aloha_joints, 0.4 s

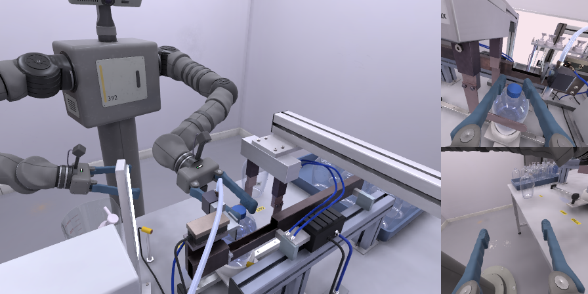R joints 57 84 -96 134 -12 15 -122, 361 -147 87, 33 89 -31, 94 -35 0, 124. L joints 83 -1 -101 75 30 -89 -53, 752 -105 189, 98 0 -17, 0 -100 1, 41. Camera 1012 -469 564, -60 66 -45, 72 69 5
[1.451, -0.016, -1.768, 1.305, 0.516, -1.558, -0.922, 0.33, 0.998, 1.471, -1.674, 2.342, -0.205, 0.270, -2.127, 1.00]

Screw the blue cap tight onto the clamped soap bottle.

[1.378, -0.264, -1.675, 0.945, 0.645, -1.860, -0.835, 0.00, 0.999, 1.471, -1.674, 2.342, -0.206, 0.270, -2.126, 1.00]
